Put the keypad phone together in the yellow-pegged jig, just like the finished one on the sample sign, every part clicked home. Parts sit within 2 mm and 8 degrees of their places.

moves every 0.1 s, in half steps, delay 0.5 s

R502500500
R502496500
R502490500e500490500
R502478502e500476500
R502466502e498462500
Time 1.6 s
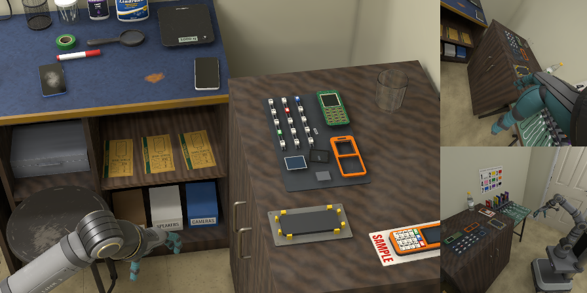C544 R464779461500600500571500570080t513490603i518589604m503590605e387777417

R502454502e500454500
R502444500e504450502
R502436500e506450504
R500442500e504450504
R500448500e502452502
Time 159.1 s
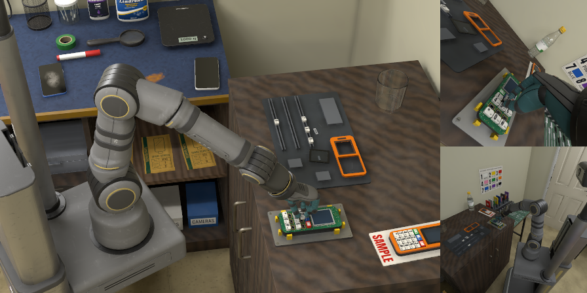C544 R540810516500600500599500514000t514531605i513550605m506537557e448724520

hold
hold
hold
hold
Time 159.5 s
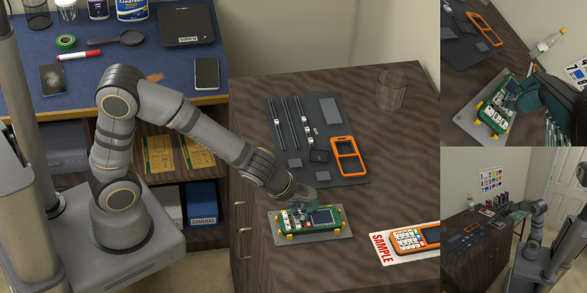C544 R540811515500600500599500516000t514531605i513550605m506537558e449724520

hold
R502500500
Rt500502500i500498500
Rt500501500i500499500
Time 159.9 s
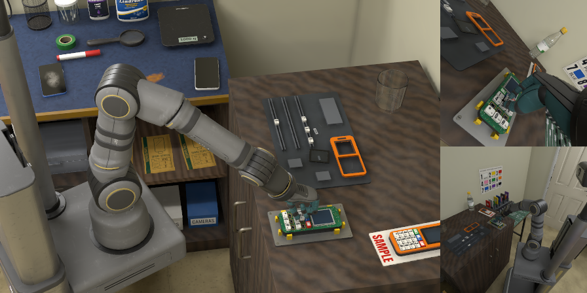C544 R540811515500600500599500516001t513530604i513550605m506537559e449724520

Rt500499500i500501500
hold
Rt500498500i500502500
Ri500501500
R502498502
R502496502t500498500m500500501
R500492500500500502500m500500502
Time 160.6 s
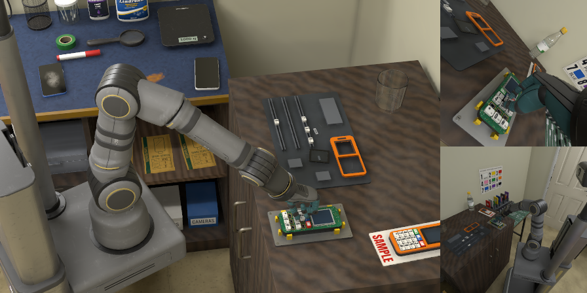C544 R540811515500600500599500516002t513530605i513551605m506537559e449724520

R492492499499502514500
R484494497498504524500
R486502495498504522500m500500501
R492506497
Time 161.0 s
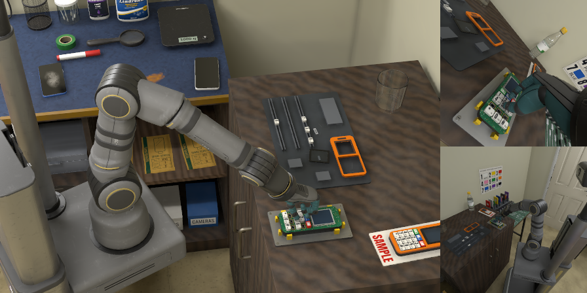C544 R540811515500600500599500516003t513528605i513552605m506537559e449724520

R498508500
R500508500
hold
R500506500
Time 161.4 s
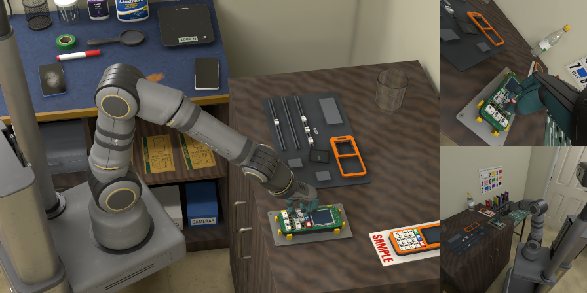C544 R539810515494600499599507515005t513527605i513552605m506537561e449724520

hold
hold
R503490510t500498500i499502501
R504478524i499503501
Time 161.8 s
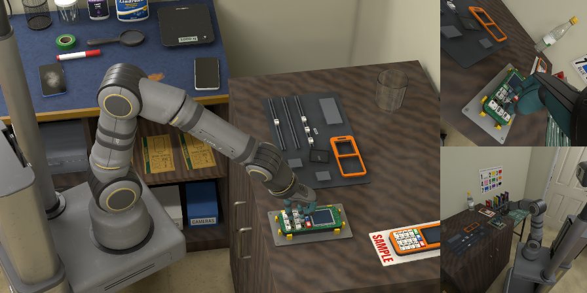C544 R538811515489599499598512514005t513527605i513552605m506537562e450724521

R510472555502500500500
R514478583506500498500i500500499
R519488605508500495500
R520494615508500495500
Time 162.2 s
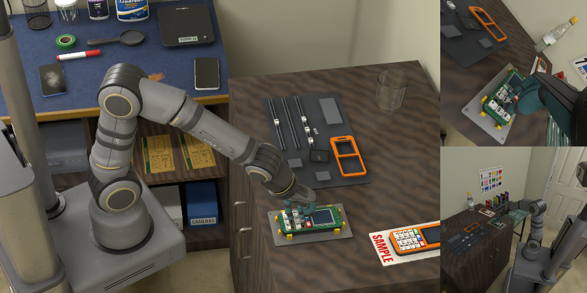C544 R537811515488599499598512514005t513526605i513552605m506537562e450724521

R520498617510502495500
R520500619510502495500
R520500619510500495500
R518500619508500495500
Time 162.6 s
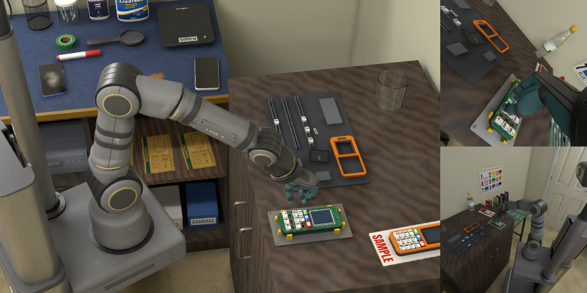C544 R539807526489599501598511514008t513525605i513554605m506537562e448724521

R518500617508500495500
R518500619510500495500
R520500619510500495500
R520502617510500495500
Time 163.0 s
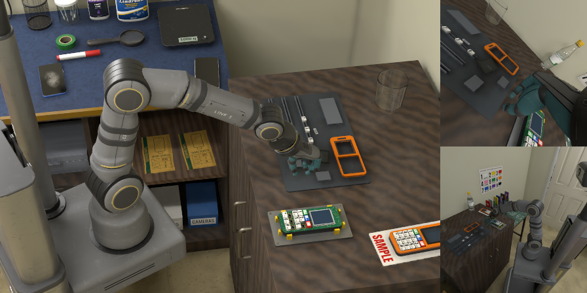C544 R543807547492599506599507514007t513525605i513553605m506537562e451725525

R520510609508500495500e522526561
R517518597508500495500
R511530567506500496500
R506536536506500498500
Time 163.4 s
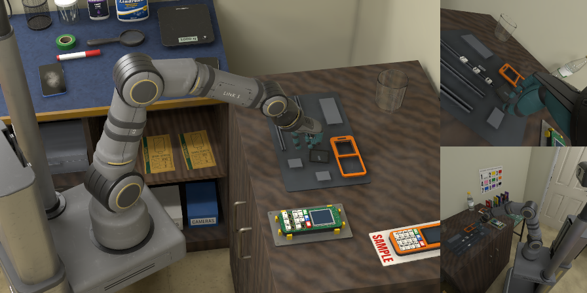C544 R546807569494599511599504514007t513525605i513553605m506537562e455727532

R503528510
hold
hold
hold
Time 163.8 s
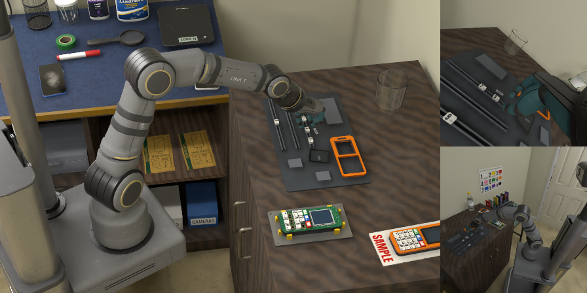C544 R550809589497599516599501514007t513525605i513553605m506537562e460731543

hold
hold
hold
R500498498
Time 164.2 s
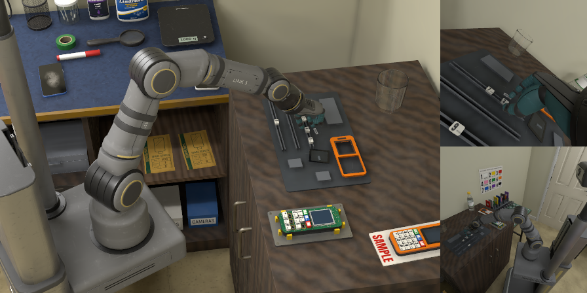C544 R550813591497598517599500514007t513525605i513553605m506537562e462733546

hold
hold
hold
R502508500
R502514502
R502518502
R500516502
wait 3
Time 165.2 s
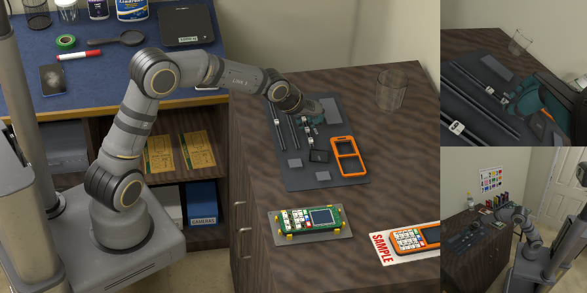C544 R550814591497598518599500514007t513525605i513553605m506537562e462734546

Rt500503500i500499500
Rt500505500i500497501
Rt500505500
Rt500505500i501495500
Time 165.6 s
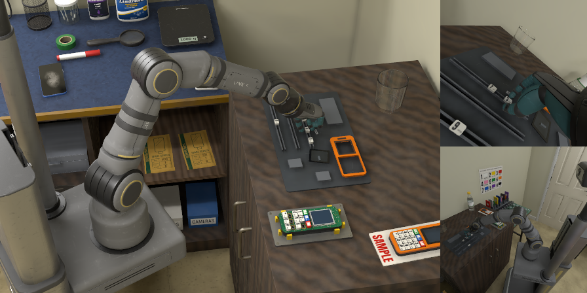C544 R550816592497598517599500514007t513525605i513553605m506537562e463734547

Rt500505500i501493500
Rt500502500i501495500
Rt501504498i501494498
Rt501505498m500500497
R500498500
R500486500
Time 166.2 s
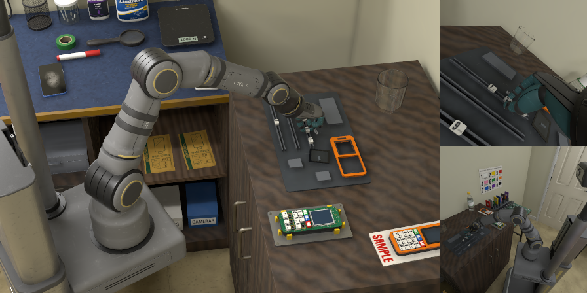C544 R550816592497598517599500514002t513530605i513551606m506537562e463734547

R500470494m500500497
R498458466
R493456432
R491468400
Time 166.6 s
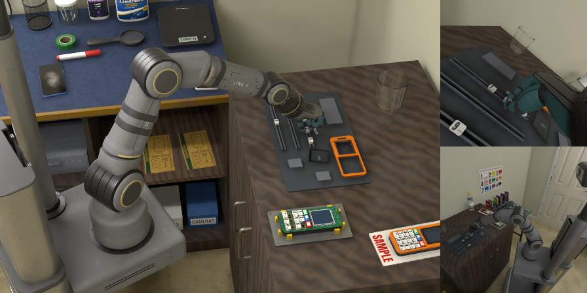C544 R550816592497598517599500514000t513530605i514549606m506537560e463734547

R488482383
R487494375
R487498373
R487500373
